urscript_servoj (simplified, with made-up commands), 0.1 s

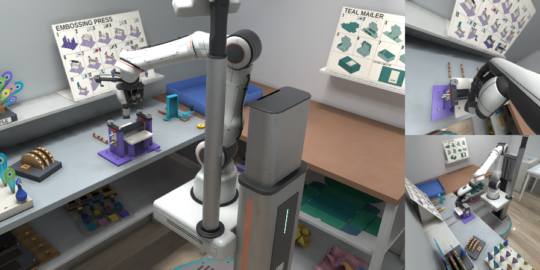R joints -16 -17 128 -54 58 56, 505 32 173, 1 -1 -100, 82 -57 2, 8, tips 25 45 154, 26 85 156, 9 64 89, -14 61 80, -31 59 72. Torso joints 401. Base. Camera -752 971 889, 60 -66 -46, -73 -68 2
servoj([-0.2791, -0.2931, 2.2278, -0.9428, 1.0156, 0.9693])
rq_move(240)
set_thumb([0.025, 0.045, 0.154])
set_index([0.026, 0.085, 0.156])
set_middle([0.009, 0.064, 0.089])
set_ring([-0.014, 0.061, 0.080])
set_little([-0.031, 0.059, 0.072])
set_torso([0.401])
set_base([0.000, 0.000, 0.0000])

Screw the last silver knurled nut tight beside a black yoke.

servoj([-0.3605, -0.2986, 2.2568, -0.9349, 1.0102, 0.9978])
rq_move(255)
set_thumb([0.025, 0.053, 0.151])
set_index([0.027, 0.077, 0.152])
set_middle([0.009, 0.064, 0.090])
set_ring([-0.014, 0.062, 0.079])
set_little([-0.030, 0.059, 0.073])
